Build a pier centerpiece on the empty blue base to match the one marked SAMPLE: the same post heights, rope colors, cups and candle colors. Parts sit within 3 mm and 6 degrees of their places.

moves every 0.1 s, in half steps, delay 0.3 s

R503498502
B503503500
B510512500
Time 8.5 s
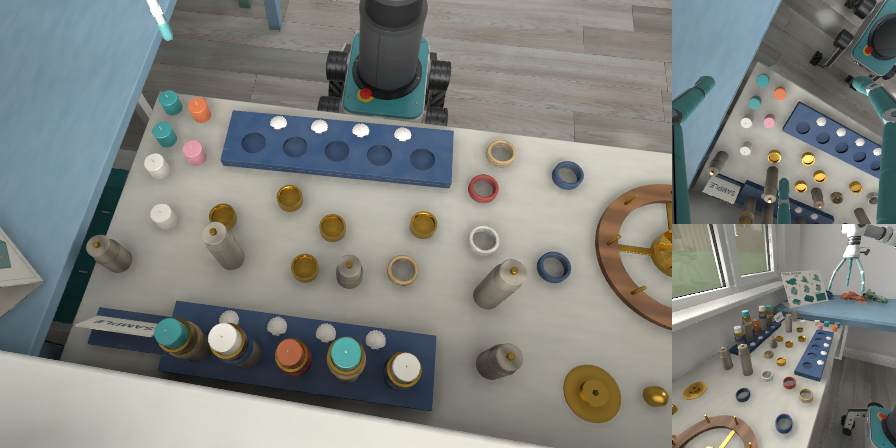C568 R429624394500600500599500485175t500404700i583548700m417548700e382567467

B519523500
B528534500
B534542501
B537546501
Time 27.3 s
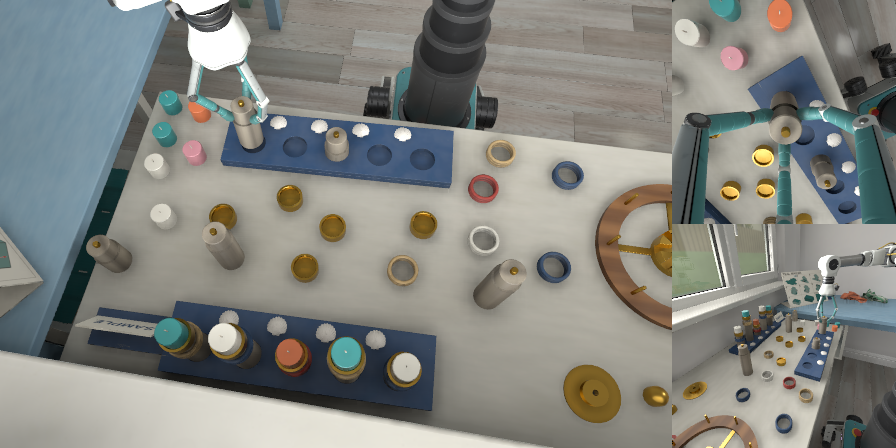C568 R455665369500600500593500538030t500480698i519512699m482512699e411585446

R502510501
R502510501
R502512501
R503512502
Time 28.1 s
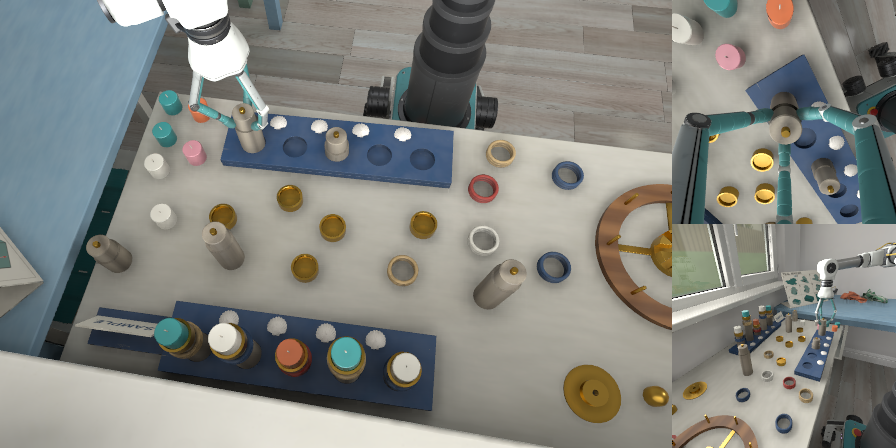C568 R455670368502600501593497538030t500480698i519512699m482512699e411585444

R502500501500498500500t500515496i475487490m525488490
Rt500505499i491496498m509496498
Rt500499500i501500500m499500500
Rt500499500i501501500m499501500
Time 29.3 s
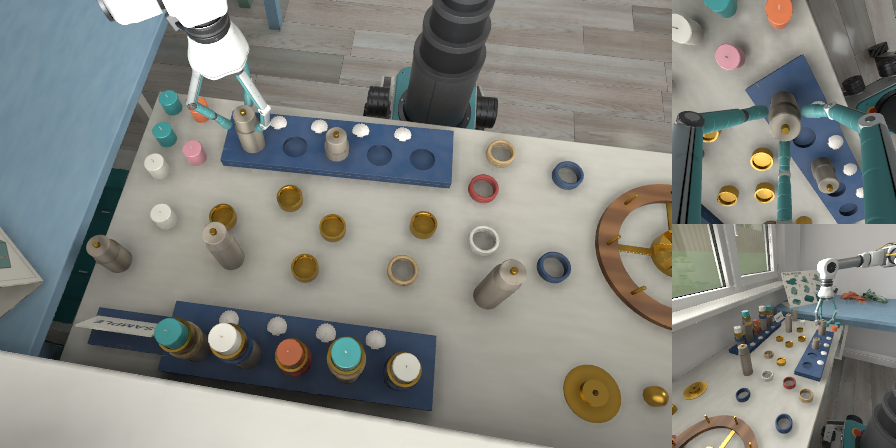C568 R455668368503600501593497538048t500471699i526516700m474516700e411585445

R492450409
R487476380499500502500
R487494361
R485500353498500503500
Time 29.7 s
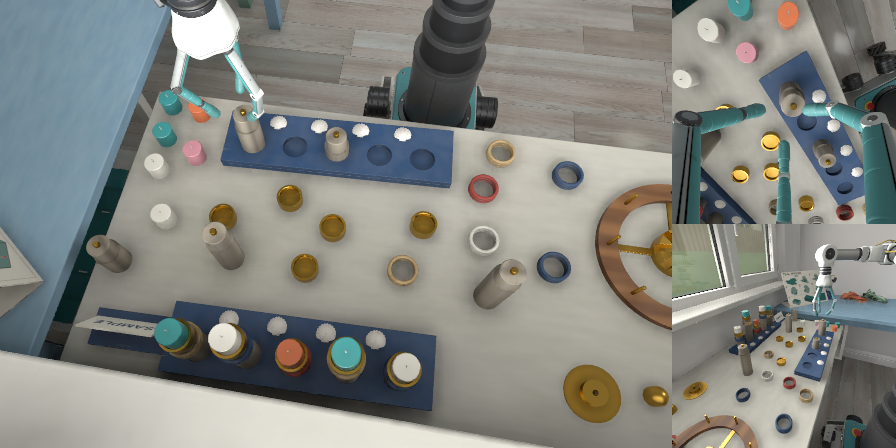C568 R454654363502600501593498538051t500468699i528516700m472516700e411583441

R483502352
R484502354
R486506363
R489512376496500502500
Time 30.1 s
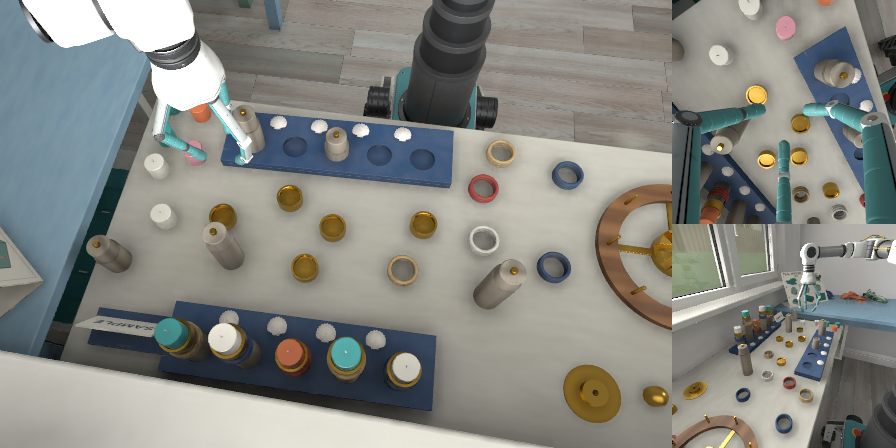C568 R452652340501600501593498538051t500468699i528516700m472516700e413576423

R491522414e532464428
R495526452
R497518482
hold
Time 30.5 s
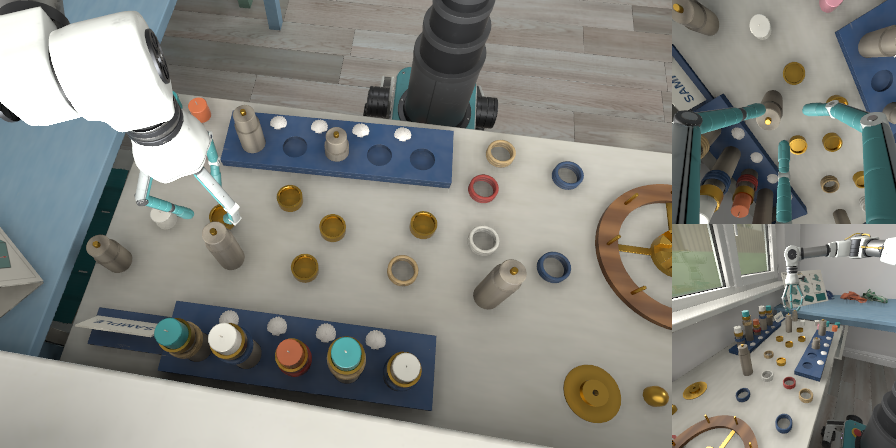C568 R449654318501600501593499538051t500468699i528516700m472516700e418574403

hold
hold
hold
R502526501
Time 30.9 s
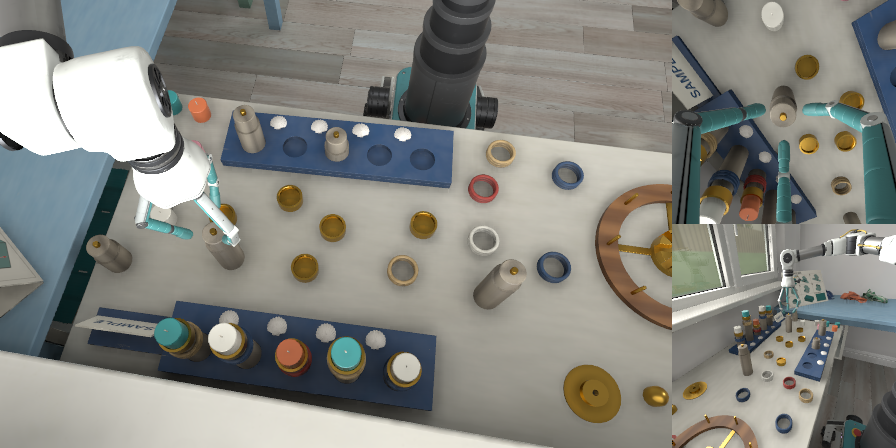C568 R449658314500600500593500538051t500468699i528516700m472516700e421569398

R500554500t500503500i498498500m503498500
R501564503t500505500i496497500m504497500
R501554503500498500500t500507500i494496500m506496500
R503530502t500510500i491495500
R503514502t500505500i496498500m505498500
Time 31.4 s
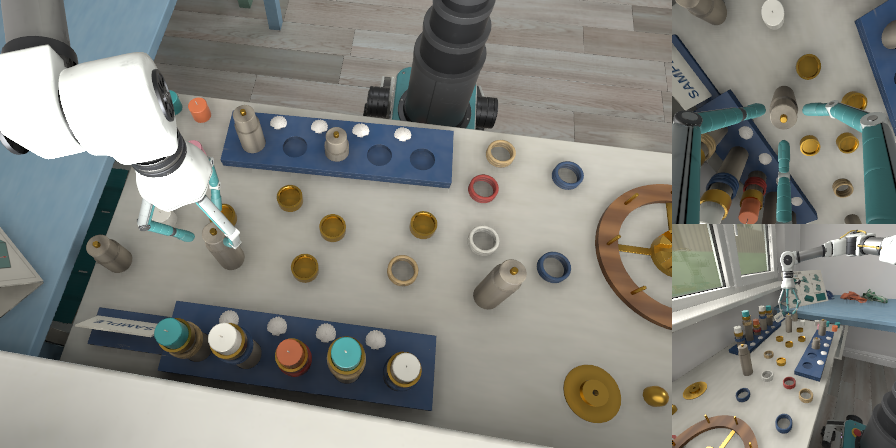C568 R449661314500600500593500538050t500469699i527516700m473516700e421571397

Rt500501500i496498500m505498500
Rt500505499i493496498m508496498
Rt500515495i481490493m517490493
R502494501t500519494i477487491m522487492
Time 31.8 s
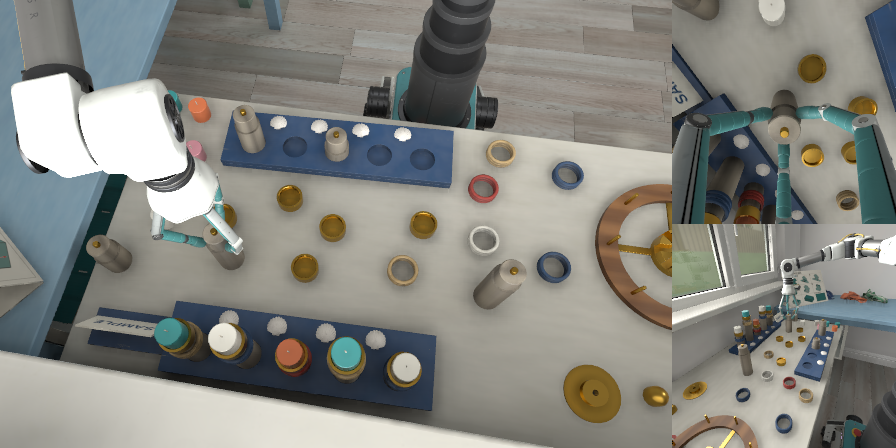C568 R448668314500600500592500538034t500478700i520512700m478512700e421573396

R503482502
R504464505t500516495m521487492
R513440520
R524422541
R540426575t500517494i477486491m523486491
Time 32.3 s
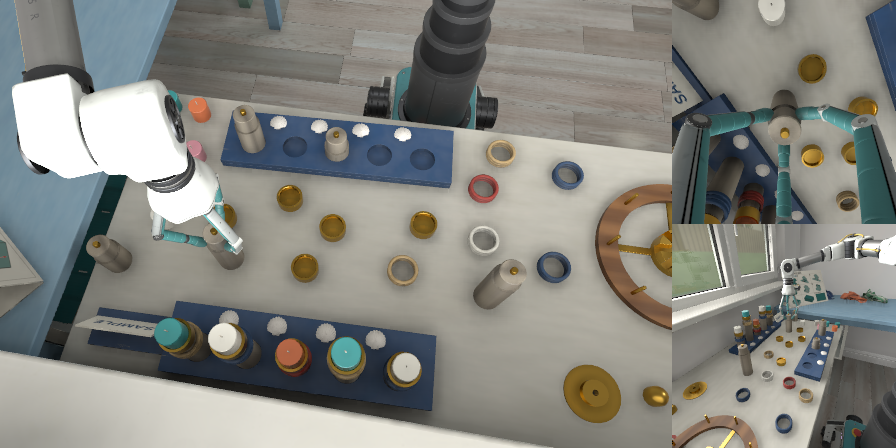C568 R448668314500600500592500539031t500479699i519511699m480512699e421573396

R553442603t500520493i474484489m526484489
R563464624t500522492i471483487m529482487
R569478634t500523492i469482486m530481486
R572484636
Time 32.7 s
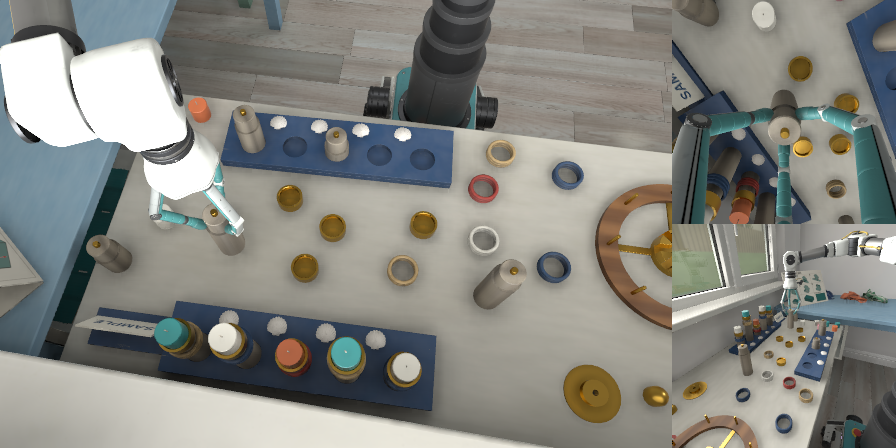C568 R451658319500600500592500539031t500479699i519511699m480512699e419571402

R572488636m530481487
R572492636
R568502631
R556520609
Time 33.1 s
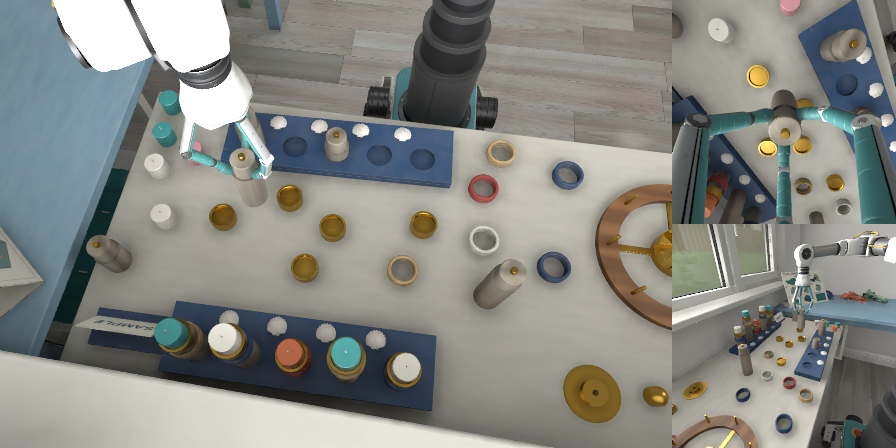C568 R461653340500600499592501539030t500480698i519511699m480512699e415572415

R540538578
R524540544
R513534520
hold
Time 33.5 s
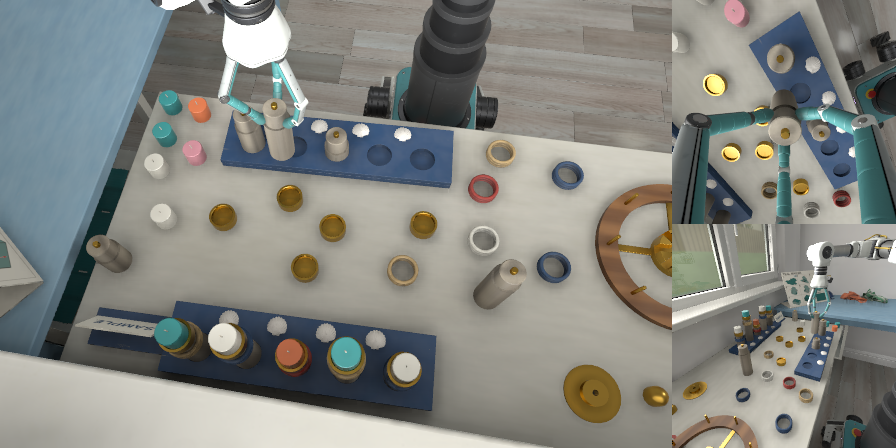C568 R472654361500600499592501539030t500480698i519511699m480512699e412577426

R503508502
hold
hold
hold
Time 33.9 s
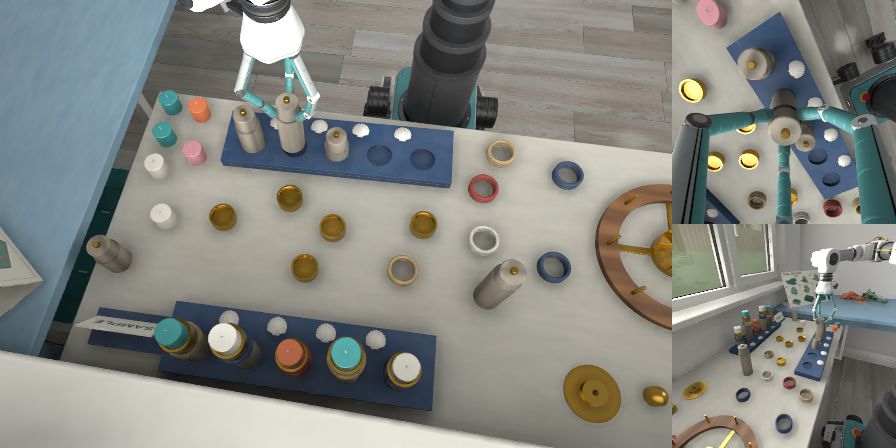C568 R475660366500600500592500538030t500480698i519511699m480512699e412579428

Re500490504
R502500501499500497500
R498504499500500496500
R497508501
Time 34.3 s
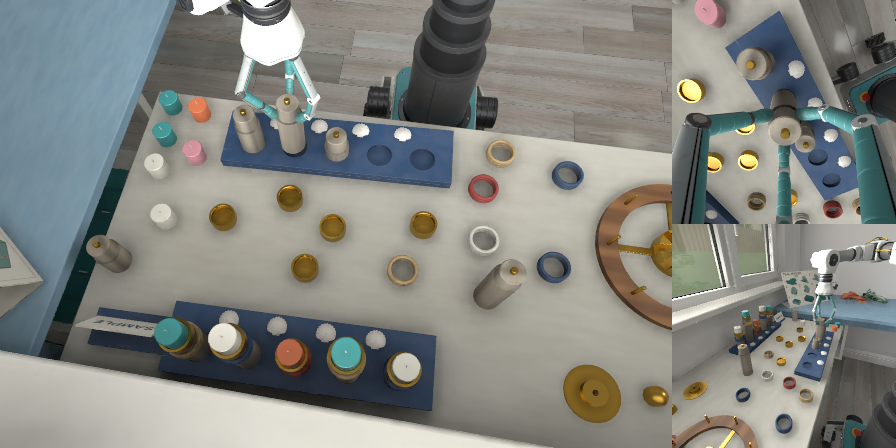C568 R475660366500600500592500538030t500480698i519511699m480512699e412579428

R500510500
R502510501
R503510502
R502510501
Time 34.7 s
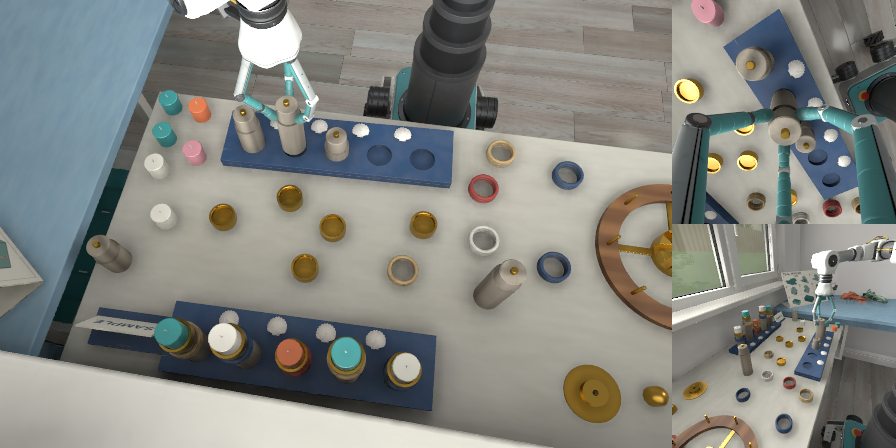C568 R474662366502600500592498539030t500480698i519511699m480512699e412578428

R502512501
R502510501
R502510501
hold
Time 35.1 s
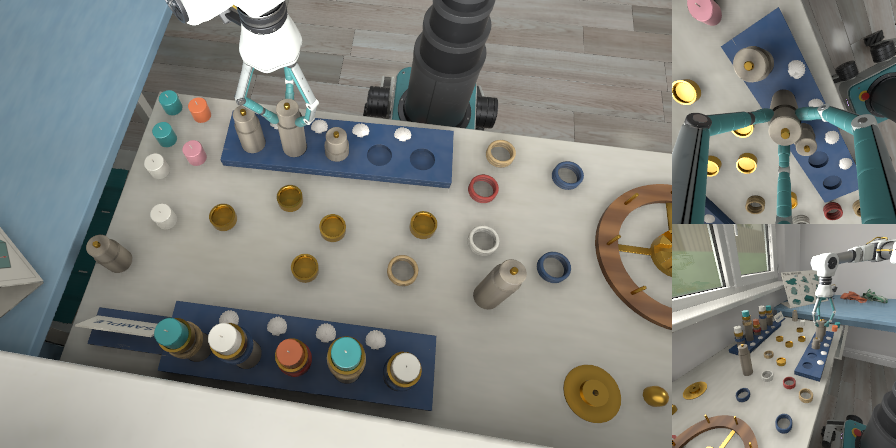C568 R474664366502600501592498538030t500480698i519511699m480512699e412578428

hold
R503500502
Rt500522493m531481486
hold
